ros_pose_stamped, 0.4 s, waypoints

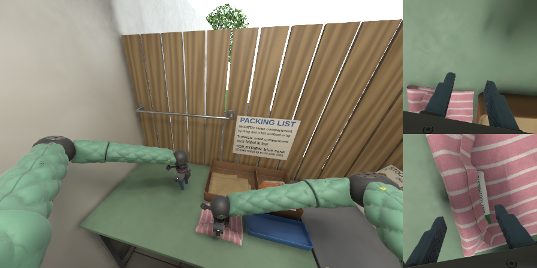R 565 36 80, 18 0 -98, 98 0 18, 66. L 709 275 153, -1 -7 -100, 99 -14 0, 40. Base. Camera 154 26 821, 86 22 -46, 25 -97 0
right_pose: {position: {x: 0.5651, y: 0.0365, z: 0.0802}, orientation: {x: 0.706, y: 0.703, z: 0.061, w: 0.064}}
right_gripper: {position: 0.0662}
left_pose: {position: {x: 0.7089, y: 0.2753, z: 0.1525}, orientation: {x: 0.756, y: 0.654, z: -0.029, w: 0.022}}
left_gripper: {position: 0.0403}
base: {forward: 0.0000, left: 0.0000, turn_left: 0.000}

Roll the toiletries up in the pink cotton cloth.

right_pose: {position: {x: 0.5506, y: 0.0348, z: 0.0611}, orientation: {x: 0.701, y: 0.704, z: 0.081, w: 0.080}}
left_pose: {position: {x: 0.7088, y: 0.2756, z: 0.1525}, orientation: {x: 0.756, y: 0.654, z: -0.029, w: 0.023}}
